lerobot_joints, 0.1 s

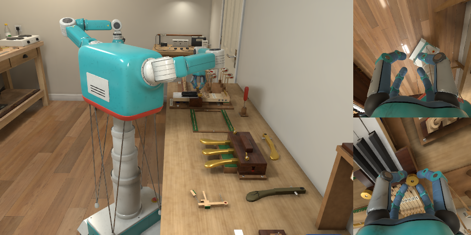R joints 91 29 -79 72 -86 85 -98, 526 -73 945, 0 0 -100, 93 -37 0, 31, tips 0 -23 123, 22 0 123, 0 22 123, -23 0 123. L joints 82 114 -69 127 -68 90 17, 301 444 1069, 1 0 -100, 96 -27 1, 36, tips 0 25 123, 25 0 123, 0 -24 123, -25 0 123. Torso joints 434. Base. Camera -738 -1110 1460, 66 63 -41, 70 -71 2
{"right_j1.pos": 90.6, "right_j2.pos": 29.1, "right_j3.pos": -78.8, "right_j4.pos": 71.8, "right_j5.pos": -85.5, "right_j6.pos": 85.1, "right_j7.pos": -97.9, "right_grip.pos": 25, "right_thumb_x.pos": 0.0, "right_thumb_y.pos": -22.8, "right_thumb_z.pos": 123.4, "right_index_x.pos": 22.3, "right_index_y.pos": 0.0, "right_index_z.pos": 122.9, "right_middle_x.pos": 0.0, "right_middle_y.pos": 22.0, "right_middle_z.pos": 123.2, "right_ring_x.pos": -22.6, "right_ring_y.pos": 0.0, "right_ring_z.pos": 123.5, "left_j1.pos": 82.4, "left_j2.pos": 114.2, "left_j3.pos": -68.9, "left_j4.pos": 126.5, "left_j5.pos": -67.6, "left_j6.pos": 89.6, "left_j7.pos": 16.5, "left_grip.pos": 28, "left_thumb_x.pos": 0.0, "left_thumb_y.pos": 24.6, "left_thumb_z.pos": 122.7, "left_index_x.pos": 24.7, "left_index_y.pos": 0.0, "left_index_z.pos": 122.9, "left_middle_x.pos": 0.0, "left_middle_y.pos": -24.5, "left_middle_z.pos": 123.0, "left_ring_x.pos": -24.8, "left_ring_y.pos": 0.0, "left_ring_z.pos": 122.7, "t1.pos": 433.8, "forward.pos": 0.0, "left.pos": 0.0, "turn_left.pos": 0.0}

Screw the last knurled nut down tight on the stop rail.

{"right_j1.pos": 90.3, "right_j2.pos": 29.2, "right_j3.pos": -78.2, "right_j4.pos": 72.2, "right_j5.pos": -86.3, "right_j6.pos": 85.4, "right_j7.pos": -126.0, "right_grip.pos": 25, "right_thumb_x.pos": 0.0, "right_thumb_y.pos": -22.9, "right_thumb_z.pos": 123.4, "right_index_x.pos": 21.9, "right_index_y.pos": 0.0, "right_index_z.pos": 122.8, "right_middle_x.pos": 0.0, "right_middle_y.pos": 21.2, "right_middle_z.pos": 123.1, "right_ring_x.pos": -22.7, "right_ring_y.pos": 0.0, "right_ring_z.pos": 123.4, "left_j1.pos": 82.4, "left_j2.pos": 114.2, "left_j3.pos": -68.9, "left_j4.pos": 126.5, "left_j5.pos": -67.6, "left_j6.pos": 89.6, "left_j7.pos": 16.5, "left_grip.pos": 29, "left_thumb_x.pos": 0.0, "left_thumb_y.pos": 24.7, "left_thumb_z.pos": 122.7, "left_index_x.pos": 24.8, "left_index_y.pos": 0.0, "left_index_z.pos": 122.9, "left_middle_x.pos": 0.0, "left_middle_y.pos": -24.6, "left_middle_z.pos": 122.7, "left_ring_x.pos": -24.7, "left_ring_y.pos": 0.0, "left_ring_z.pos": 122.6, "t1.pos": 433.8, "forward.pos": 0.0, "left.pos": 0.0, "turn_left.pos": 0.0}
